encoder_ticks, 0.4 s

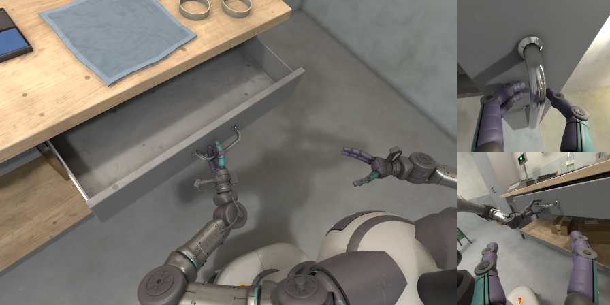R joints 126 98 26 139 -8 -24 -10, 240 -127 831, 35 93 -11, 91 -37 -18, 83, tips 0 -50 96, 8 49 97, -8 49 97. L joints 37 57 105 120 120 -62 -75, 397 175 802, 97 -10 20, -21 -8 97, 24, tips 0 19 96, 8 -16 96, -8 -17 97. Torso joints 165. Camera 98 375 1434, 38 -31 -87, -35 -92 18
3486,3164,2347,3625,1959,1775,1929,83,0,-50,96,8,49,97,-8,49,97,2469,2698,3243,3410,3412,1343,1199,24,0,19,96,8,-16,96,-8,-17,97,165

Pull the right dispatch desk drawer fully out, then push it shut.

3483,3164,2352,3626,1956,1776,1935,83,0,-50,96,8,49,97,-8,49,97,2615,2641,3268,3175,3618,1546,1228,29,0,18,96,8,-26,97,-8,-17,97,164
